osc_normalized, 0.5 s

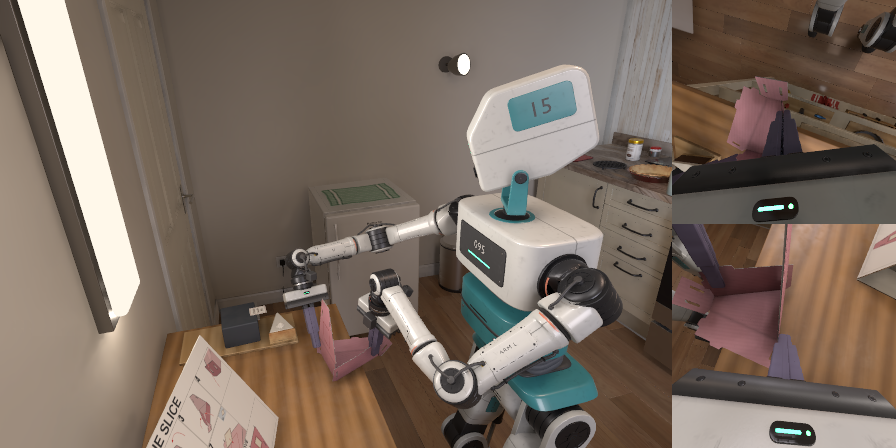R 542 -198 38, -7 54 -84, 99 14 1, 0. L 388 -117 42, 7 -22 -97, -42 88 -23, 1. Base. Camera 659 836 846, -18 -91 -38, -98 21 -6

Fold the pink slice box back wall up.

[0.000, 0.000, 0.000, 0.000, 0.000, 0.000, 0.99, 0.019, -0.043, 0.011, 0.278, 0.139, -0.005, 1.00, 0.000, 0.000, 0.000]
